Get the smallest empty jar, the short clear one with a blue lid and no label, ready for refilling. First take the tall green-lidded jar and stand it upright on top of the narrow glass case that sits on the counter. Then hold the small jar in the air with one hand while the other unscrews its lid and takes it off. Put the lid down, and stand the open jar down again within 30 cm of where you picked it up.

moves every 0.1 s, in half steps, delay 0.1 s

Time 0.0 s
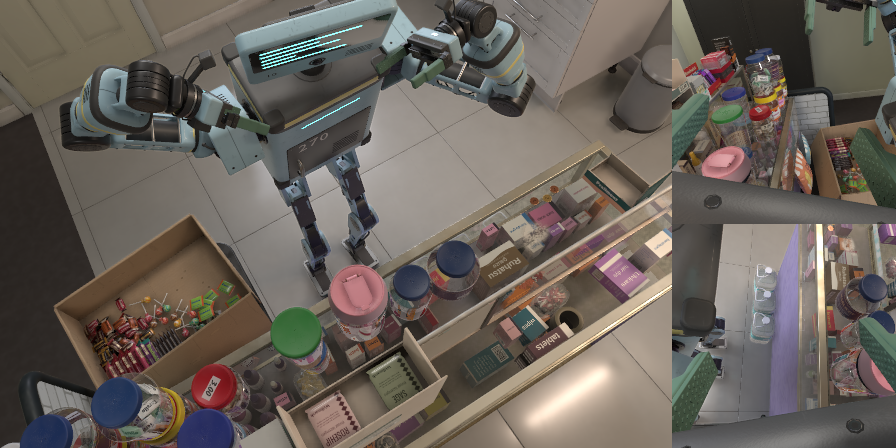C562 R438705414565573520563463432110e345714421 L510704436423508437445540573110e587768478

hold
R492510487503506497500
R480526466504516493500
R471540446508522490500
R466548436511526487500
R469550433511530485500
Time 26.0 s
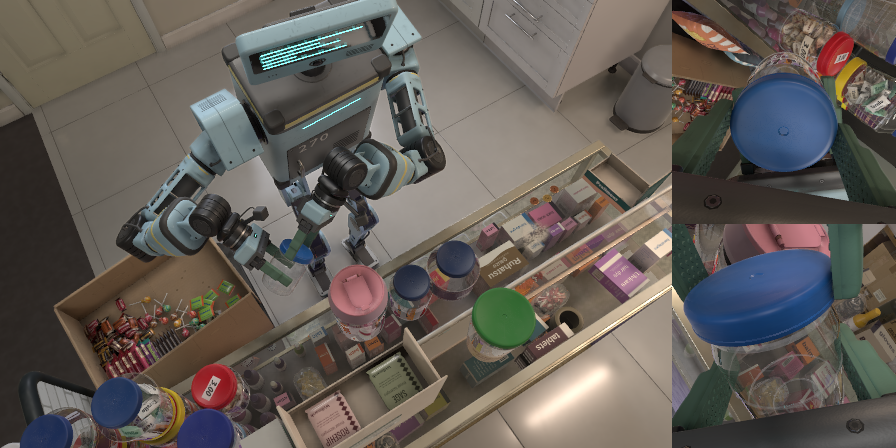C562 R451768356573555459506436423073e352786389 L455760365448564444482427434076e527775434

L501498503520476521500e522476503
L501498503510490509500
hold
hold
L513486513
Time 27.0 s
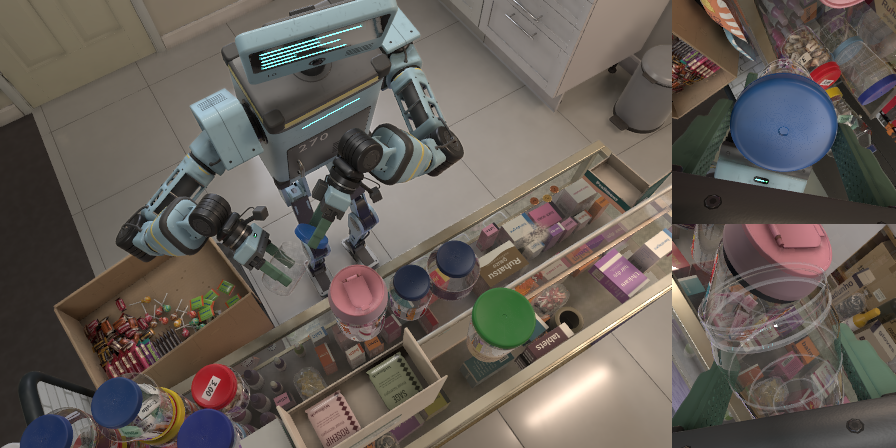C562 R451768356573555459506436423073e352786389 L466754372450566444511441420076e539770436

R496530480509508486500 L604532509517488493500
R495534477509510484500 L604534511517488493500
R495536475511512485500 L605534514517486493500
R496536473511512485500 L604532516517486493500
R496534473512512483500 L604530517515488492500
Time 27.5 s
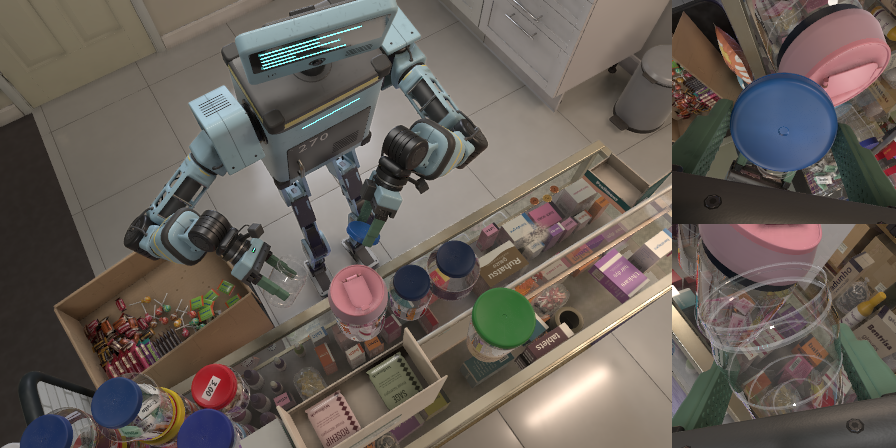C562 R450776351576549458492443418073e351797395 L494762376460576449518452414076e555773444

R496536473512512483500 L603530519515488492500e555498539
R499534472510510482500 L602528523517488493500e559488545
R501532473510510482500 L603526526517488493500e560480549
R501532473512512483500 L603526526517486493500e556480552
R501530471512512483500 L603526526515486492500e552476553
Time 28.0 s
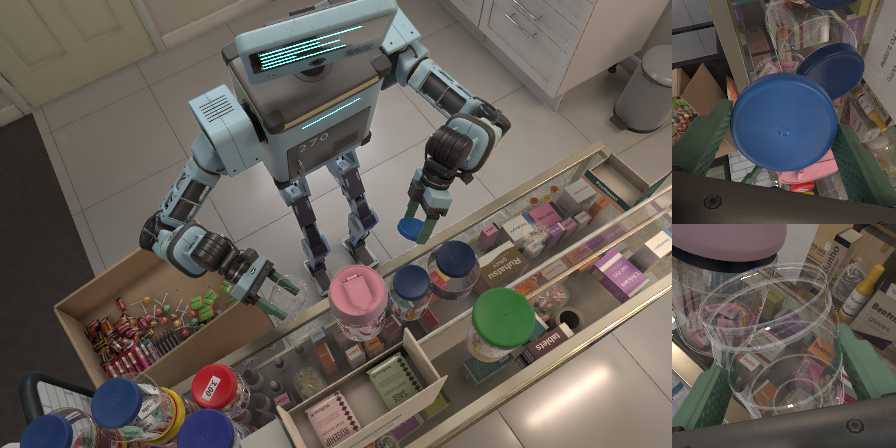C562 R449786342579540454473457414073e355812403 L526770383472587459526466410076e573770458

R504528470509512484500 L604526528517488493500e546476553
R506526470509510484500 L604524530517488493500e540474551
R506526468512510483500 L601526531517486493500e536476550
R509526467512512483500 L599530531517486493500e530484544
R514520465512512483500 L597536530518486491500e525482540
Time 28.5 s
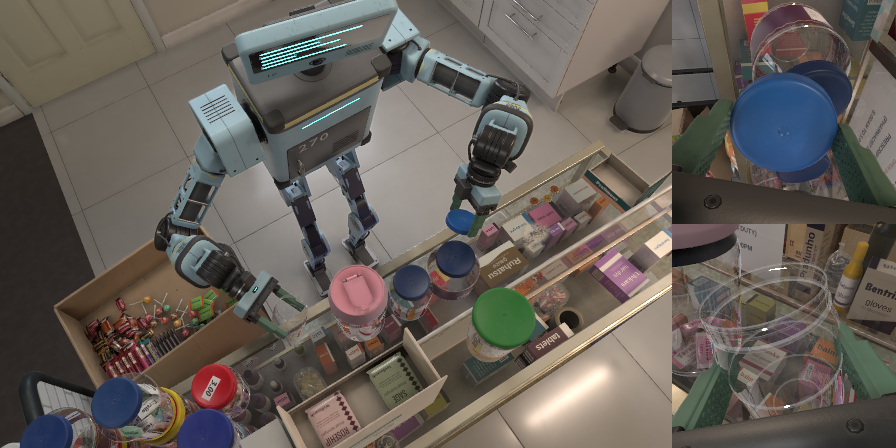C562 R450794334580532450458472414073e362821406 L554778391482594471536478409076e584764472

R516516463512510483500 L594546529520484490500e518488533
R518514464510510482500 L580564526522482490500
R519516462510512482500 L564582523522482490500
R519522462512512483500 L541594516522484490500
R518530464511510485500 L522602511522484490500
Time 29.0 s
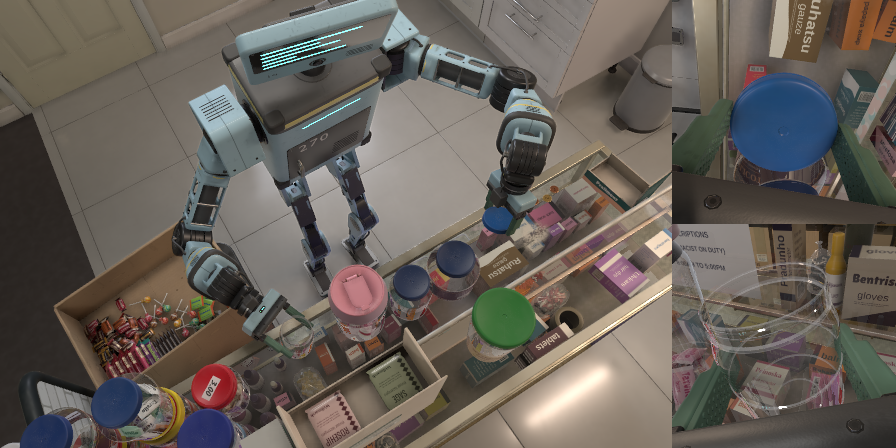C562 R454798324580525445447487416073e370826406 L575793398493599486548491413076e587765477

R514538469508508488500 L508602507518486491500
R511544478505506491500 L506596506513490494500
R506542489502504494500 L503578503505494497500
R501534498 L500558500
R500518500 L500530500500500500500
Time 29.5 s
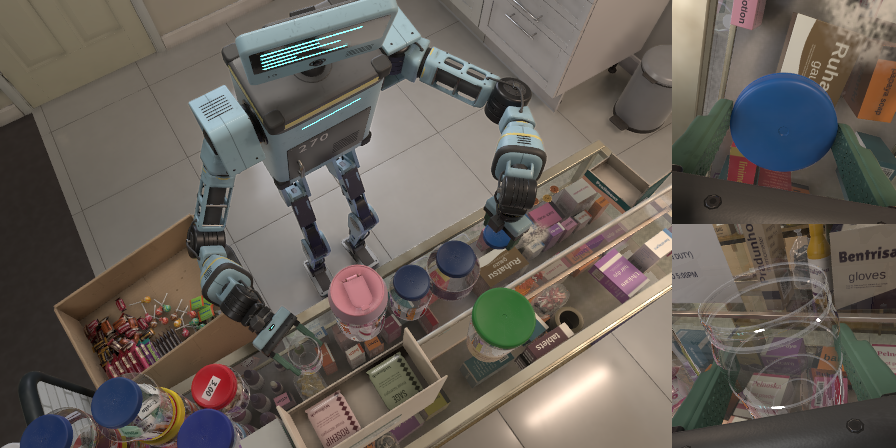C562 R458808317579521442441499420073e377831408 L578819400500600500557500418076e586775476

R500506500
hold
hold
L498502499
L498506499
L500510500
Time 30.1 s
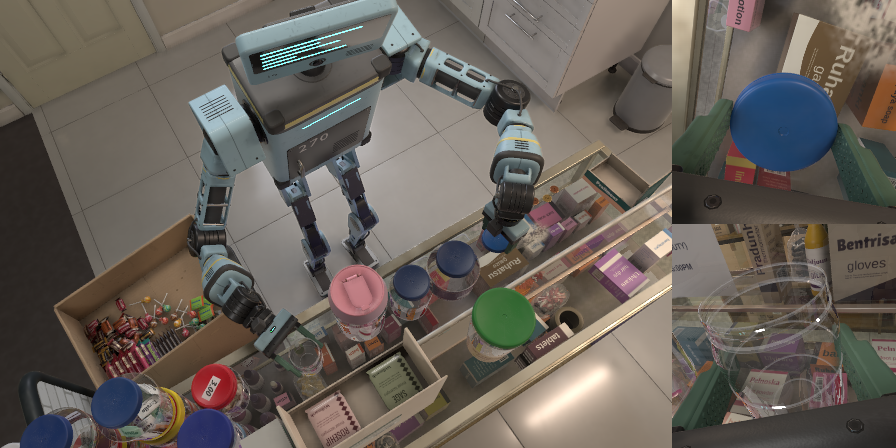C562 R458811317579521442440499420073e377831409 L578823400500600500557500418076e586777476

L500512500
L500512500
L500512500
L500512500
L500510500
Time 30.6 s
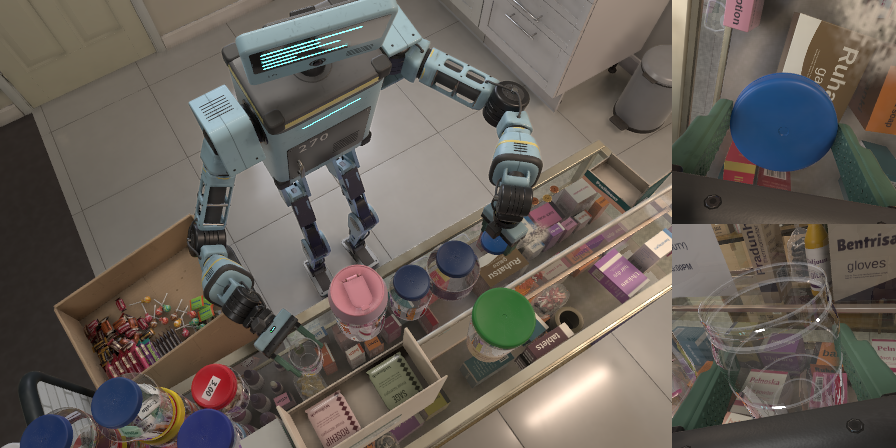C562 R458811317579521442440499420073e377831409 L578826400500600500557500418076e585778476

L500500500
hold
hold
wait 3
L500500500500500500524
hold
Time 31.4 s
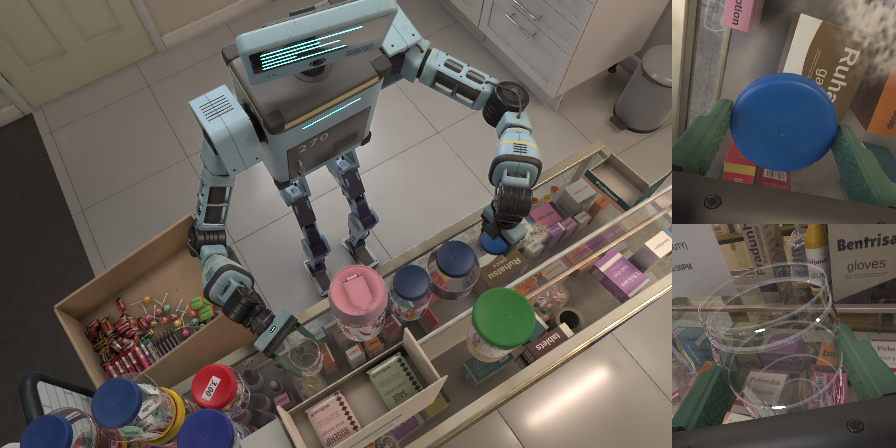C562 R458811317579521442440499420073e377831409 L578826400500600500557500418076e585778476

hold
hold
hold
R500506500
R500514500
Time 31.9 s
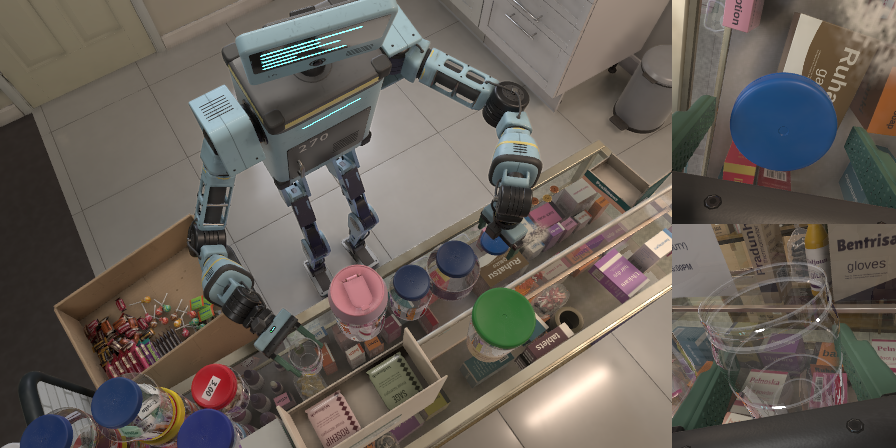C562 R458811317579521442440499420073e377831409 L578826400500600500557500418100e585778476

R499518502
R499514502
R500510500
hold
R500504500502500501500
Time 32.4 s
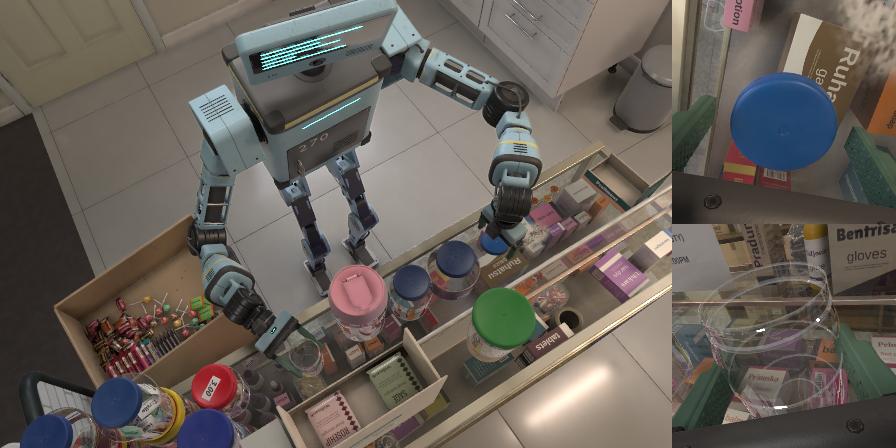C562 R458814317579520442440499420073e377832410 L578826400500600500557500418100e585778476

hold
R500504500502500501521
hold
hold
hold
hold
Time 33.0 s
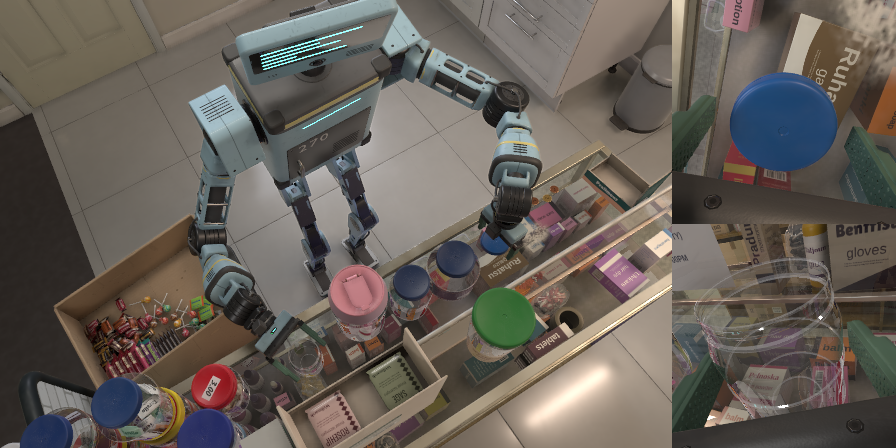C562 R458814317579521442440500420094e377832410 L578826400500600500557500418100e585778476

hold
R478492516 L500474500498500499500
R453484535499500502500 L499446502496500499500
R436474546501500504500 L498424506493500496500
R431468549504500506500 L497420508488500492500
R434458548508500509500 L496418507482500490500
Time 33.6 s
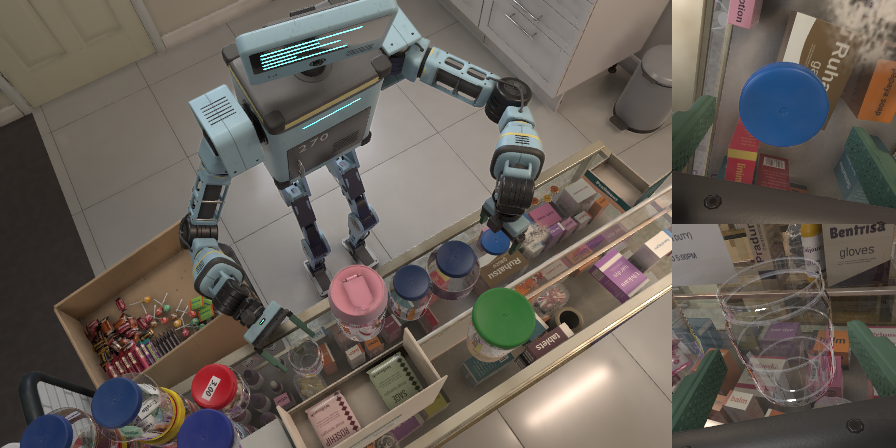C562 R449811324578522442440499420094e368831415 L578816401501600497557497418100e587774477

R439454545509500511500 L495424509478500489500
R450456538509500511500 L495434509480500489500
R461464529509500511500 L495452509484500491500
R478480516 L499474504491500495500
R494492504
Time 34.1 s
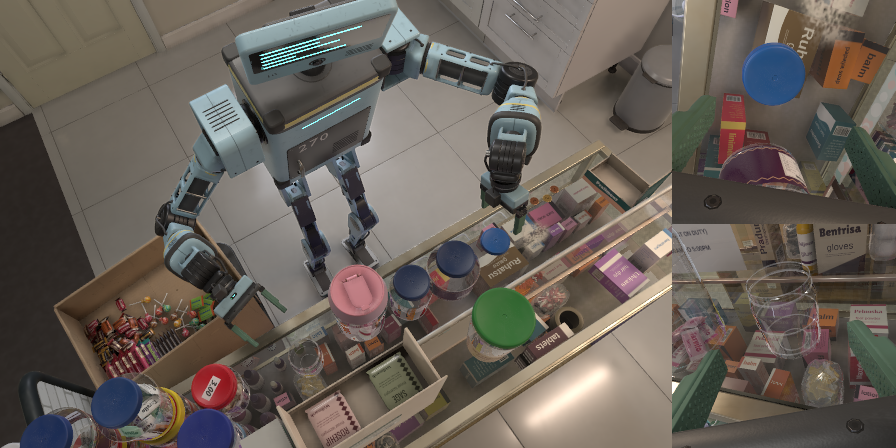C562 R434800335575534444440500420094e354823419 L577797403511597479555477420100e590768484

hold
R501500498
hold
hold
hold
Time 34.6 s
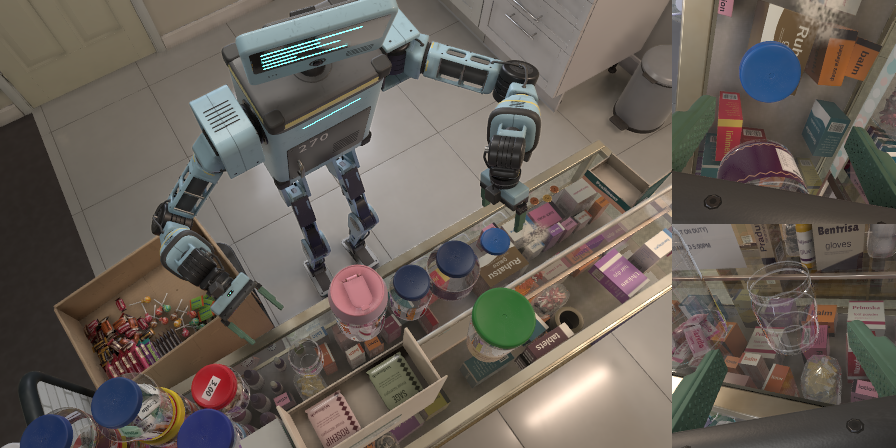C562 R433799336575535444440500420094e353822419 L577796403512597478555475420100e591768485

hold
hold
hold
hold
hold
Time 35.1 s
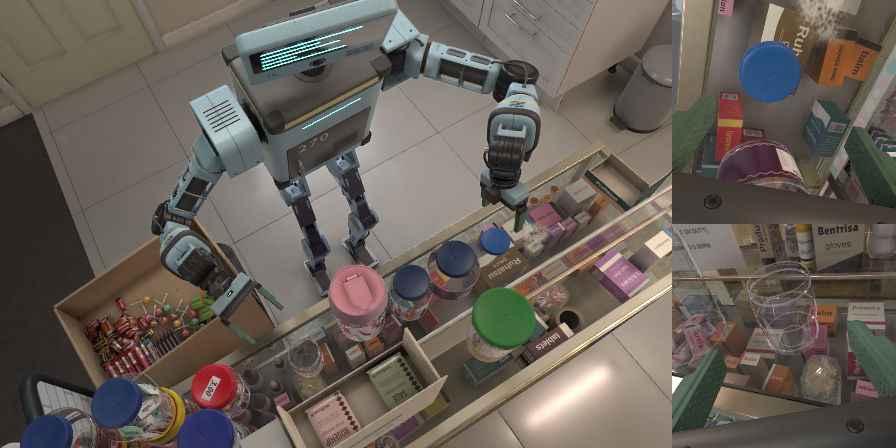C562 R433799336575535444440500420094e353822419 L577796403512597478555475420100e590768485

done
